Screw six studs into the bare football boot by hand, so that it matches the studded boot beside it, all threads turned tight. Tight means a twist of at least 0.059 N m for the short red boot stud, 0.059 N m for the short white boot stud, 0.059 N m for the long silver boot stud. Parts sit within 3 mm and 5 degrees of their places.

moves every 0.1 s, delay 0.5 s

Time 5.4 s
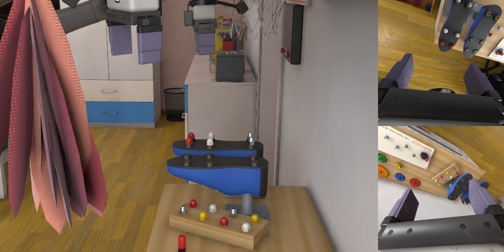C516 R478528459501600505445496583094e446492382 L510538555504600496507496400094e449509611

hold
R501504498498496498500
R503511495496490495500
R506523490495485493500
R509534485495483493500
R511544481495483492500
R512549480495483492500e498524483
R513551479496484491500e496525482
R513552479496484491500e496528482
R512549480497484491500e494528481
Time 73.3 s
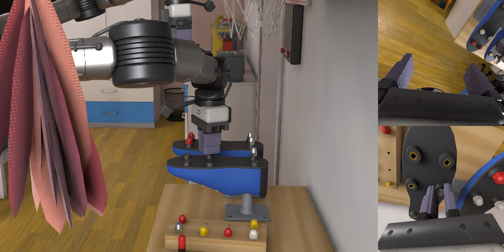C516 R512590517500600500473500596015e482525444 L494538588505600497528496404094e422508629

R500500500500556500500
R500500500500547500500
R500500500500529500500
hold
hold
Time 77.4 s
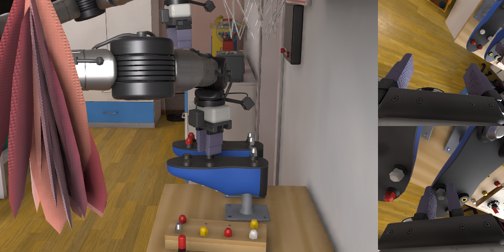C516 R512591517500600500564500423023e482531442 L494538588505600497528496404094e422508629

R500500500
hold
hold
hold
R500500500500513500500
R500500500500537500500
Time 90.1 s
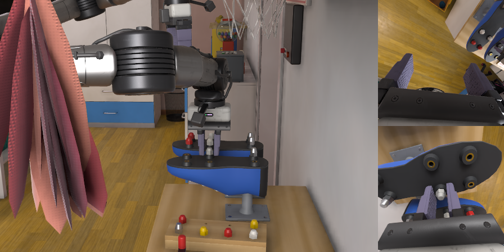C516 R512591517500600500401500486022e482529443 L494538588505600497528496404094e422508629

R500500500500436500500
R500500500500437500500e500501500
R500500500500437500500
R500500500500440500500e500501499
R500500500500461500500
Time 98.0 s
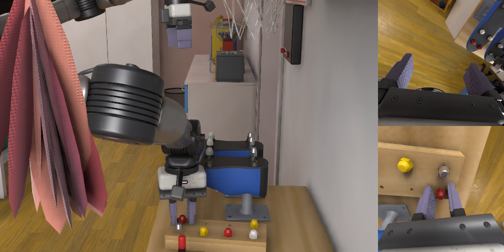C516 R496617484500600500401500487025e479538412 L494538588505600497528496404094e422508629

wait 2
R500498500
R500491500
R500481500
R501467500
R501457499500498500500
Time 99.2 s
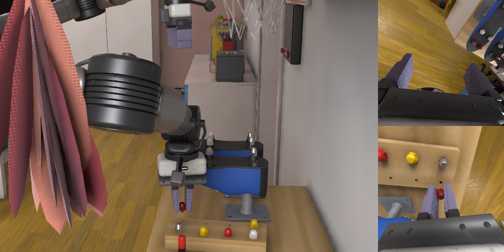C516 R497605484500600500401500486014e478532410 L494538588505600497528496404094e422508629

R502487529500449500500e508496527
R502496537500449500500e510502534
R503499540500448500500e509503535
R504501539500449500500e508505537
R503500538500449500500e506504535
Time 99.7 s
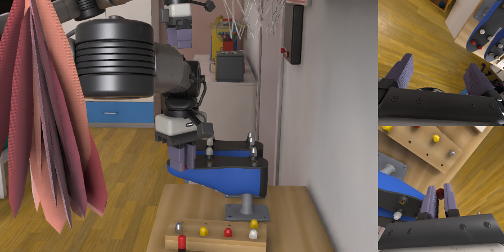C516 R497586487500600500433501426014e477521409 L494538588505600497528496404094e422508629

R503500535500449500500e504505532
R503500531500449500500e503505530
R502501523500449500500e502506522
R501499515501452500500e501503514
R500501507501469500500
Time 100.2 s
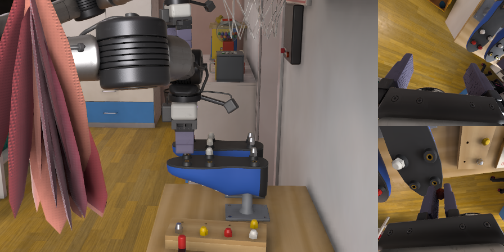C516 R498585506500600500517500401014e482523428 L494538588505600497528496404094e422508629

hold
R500499500
hold
hold
hold
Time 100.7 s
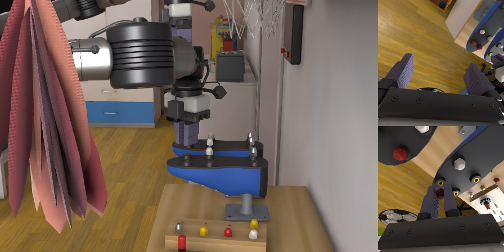C516 R499585517500600500583500444014e482525438 L494539588505600497528496404094e422508630

R500504499
R500508499
R500510499
R500509500
R500507500
R500506500
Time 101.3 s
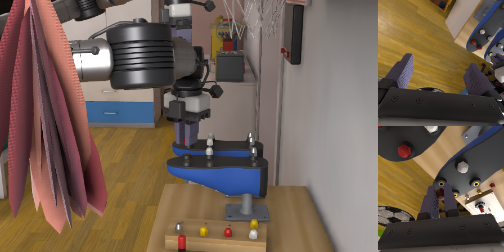C516 R499585517500600500583501445014e482525438 L494538588505600497528496404094e422508629

R500504500
hold
R501501500500499499500
R501501500
hold
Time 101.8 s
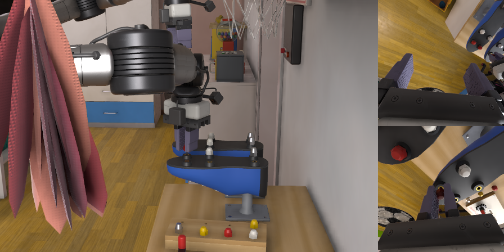C516 R499589517500600500583501445014e482528438 L494538588505600497528496404094e422508629

hold
R500501500500525499500
R500501500500550499500e500497501
R500501501500563500500
R500501501500564500500e500495503
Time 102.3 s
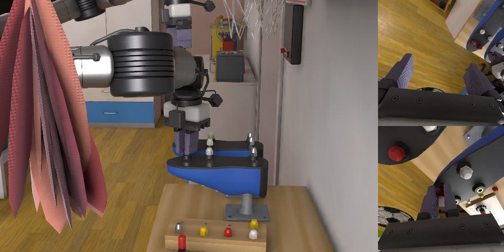C516 R499590517500600500584501445014e482528438 L493538588505600497528496404094e422508629

R500501501499563500500
R500501501499563500500
R501501501500564500500e500498502
R501501501500564500500
R501501501500564500500
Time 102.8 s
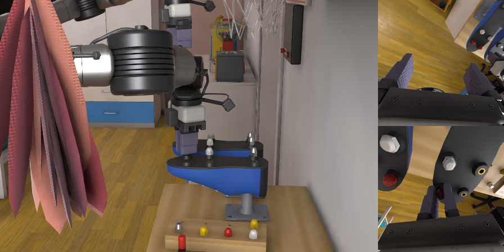C516 R498590517500600500521500402014e482527438 L493538588505600497528496404094e422508629

R501501501500563500500e500497503
R501501500500563500500
R501501500500564500500e500496503
R501501500500564500500
R501501500500564500500e500496503
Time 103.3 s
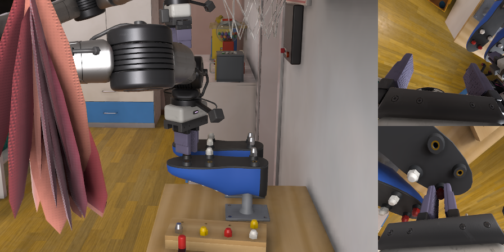C516 R499590517500600500422500438014e482526439 L493538588505600497528496404094e422508630

R501501500500563500500
R501501500500563500500e499493501
R501501500500563500500
R501501500500563500500
R501501500500563500500e499494501
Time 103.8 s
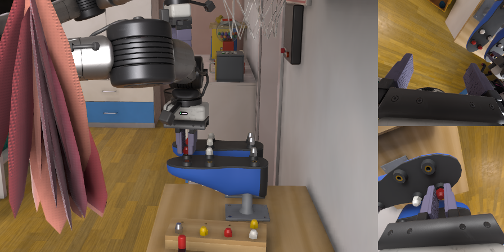C516 R499590517500600500410500544014e482524440 L493538588505600497528496404094e422508630

R501501500500563500500
R501501500500563500500
R501501500500563500500e499493501
R500501500500564499500
R500501500500559499500
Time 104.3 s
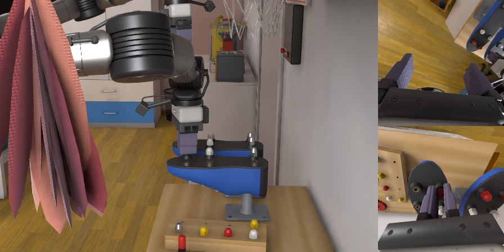C516 R499590517500600500499500600014e482521440 L493538588505600497528496404094e422508629

R500501500500539500500
hold
hold
hold
R501501500500500500510
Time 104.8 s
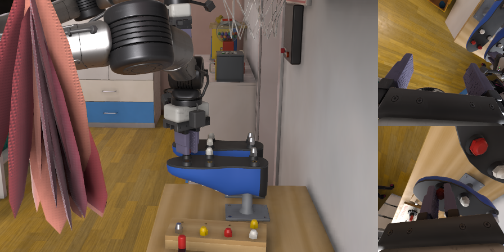C516 R499590517500600500589500546014e481518441 L494538588505600497528496404094e422508629

R501501500500500500508
hold
hold
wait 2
R499499501500490500500
R499499501500473500500e500500500
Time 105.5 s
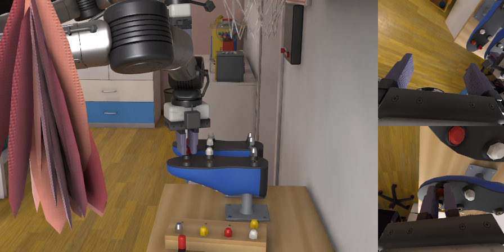C516 R499590517500600500595500533017e481518441 L493538588505600497528496404094e422508629

R500500501500456500500
R500500500500445500500e501505499
R500500500500439500500
R500500500500437500500e500504497
R500501500500437500500
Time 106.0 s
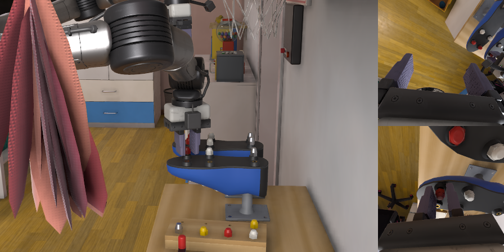C516 R499590517500600500591500542022e482518441 L494538588505600497528496404094e422508629

R500499500500437500500
R500499500500436500500e501505499
R500500500500436500500
R500500500500436500500e500502498
R500501500500437500500
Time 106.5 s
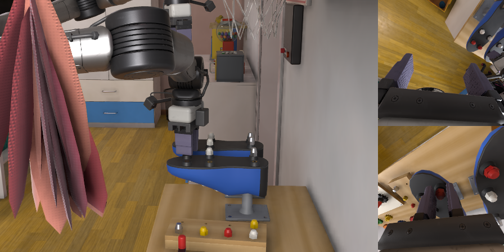C516 R499590517500600500525500597022e482521441 L494538588505600497528496404094e422508629

R500500500500437500500
R500500500500437500500e500503498
R500500500500436500500
R500500500500437500500
R500500500500437500500e500502499
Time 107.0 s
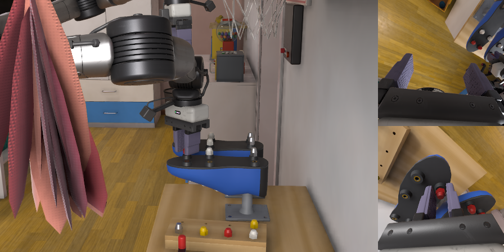C516 R499590517500600500417500555022e482524439 L494538588505600497528496404094e422508629

R500500500500437500500
R500500500500436500500
R500501500500437500500e500502499
R500500500500436499500
R500500500500437499500
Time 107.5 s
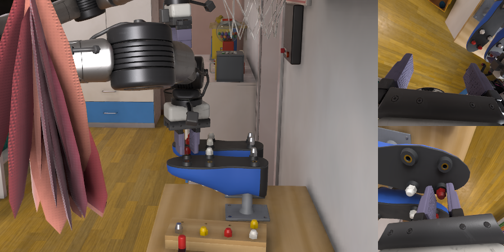C516 R499590517500600500414500450022e482526439 L494538588505600497528496404094e422508629

R500500500500436500500e500503498
R500500500500437500500
R500500500500450500500
R500501500500474500500
R500500500500492500500
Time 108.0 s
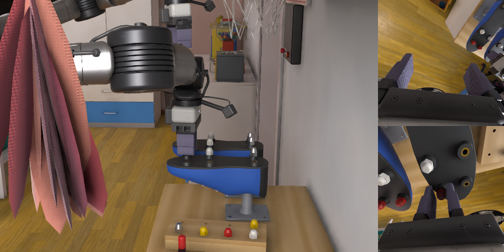C516 R499590517500600500496500400022e482527439 L494538588505600497528496404094e422508629

hold
hold
R500500500500501500489
hold
R500500500500500500500
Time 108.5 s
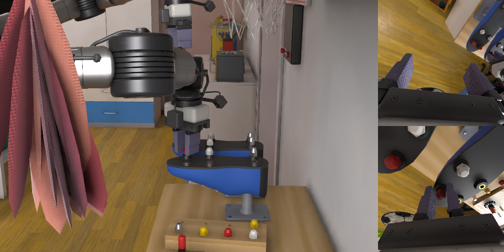C516 R499590517500600500576500435022e482529438 L494538588505600497528496404094e422508629

hold
hold
hold
R500499500500513500500
R500499500500537500500e500497501
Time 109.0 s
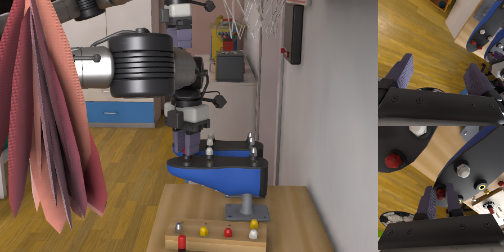C516 R499590517500600500576500435017e482529438 L494538588505600497528496404094e422508629

R500500500500556500500
R500500500500562500500e500495502
R500500500500563500500
R500499500500563500500e500495502
R500499500500564500500
